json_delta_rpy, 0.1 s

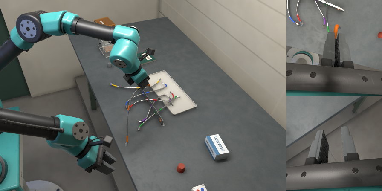R 499 -411 200, 63 -32 -71, -35 -93 11, 26. L 711 -127 267, 46 10 -89, 25 -97 3, 4. Camera 429 -876 953, 26 68 -69, 95 -32 4

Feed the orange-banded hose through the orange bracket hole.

{"left": {"position": {"x": 2.3, "y": -4.8, "z": 0.4}, "rotation": {"roll": -1.3, "pitch": -0.9, "yaw": 6.0}, "grip": 0.00}}
